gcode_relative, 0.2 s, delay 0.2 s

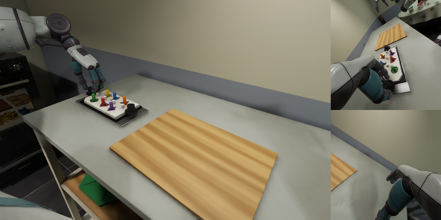R 383 -623 232, 1 0 -100, 94 -34 0, 119, tips 21 -14 152, 30 130 154, 6 130 155. L 752 225 53, 0 1 -100, 4 100 1, 34, tips 21 -31 154, 34 -85 154, 9 -86 155. Camera 175 -281 362, 83 24 -51, 29 -96 3

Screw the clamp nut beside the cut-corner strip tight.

T1 G91 G1 X0.1 Y0.1 Z0.0
T2 G91 G1 X0.5 Y0.2 Z0.4 A-0.1 B0.1 C-12.7 S32.9
